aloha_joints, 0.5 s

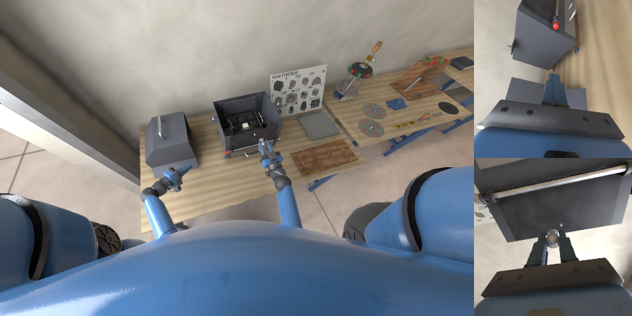R joints 2 -17 100 113 -18 -114, 535 -166 227, 97 25 0, -25 97 -1, 25. L joints 35 -11 90 78 -75 7, 468 229 151, 72 -65 -24, -34 -3 -94, 0. Torso joints 718. Base. Camera 95 -1 905, 48 -3 -88, -6 -100 0
[0.605, -0.184, 1.575, 1.365, -1.303, 0.129, 0.00, 0.034, -0.298, 1.741, 1.975, -0.316, -1.998, 0.27, 0.718, 0.000, 0.000, 0.000]

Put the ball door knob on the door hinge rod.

[0.601, -0.187, 1.581, 1.364, -1.298, 0.131, 0.00, 0.040, -0.297, 1.740, 1.971, -0.323, -1.994, 0.00, 0.718, 0.004, 0.035, -0.016]
